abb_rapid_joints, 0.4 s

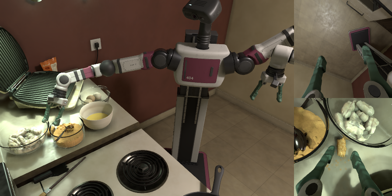R joints 11 78 32 -79 56 -52, 413 -704 96, 59 -18 -78, -21 -98 7, 46. L joints 6 130 126 -53 72 -150, 271 287 234, 0 0 -100, 0 -100 0, 100. Torso joints 735. Camera 1183 -135 775, -83 -11 -54, -14 99 1
T_ROB_R: MoveAbsJ [11.2,78.1,31.7,-79.2,56.3,-51.6], vmax, fine, tool0;
T_ROB_R: g_MoveTo 46.3;
T_ROB_L: MoveAbsJ [5.5,130.3,125.9,-52.7,72.3,-150.5], vmax, fine, tool0;
T_ROB_L: g_MoveTo 100.0;
Set_torso [735.3];

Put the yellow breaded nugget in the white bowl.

T_ROB_R: MoveAbsJ [10.9,77.8,32.3,-79.1,55.2,-51.1], vmax, fine, tool0;
T_ROB_L: MoveAbsJ [5.4,130.5,125.8,-52.7,72.2,-150.6], vmax, fine, tool0;
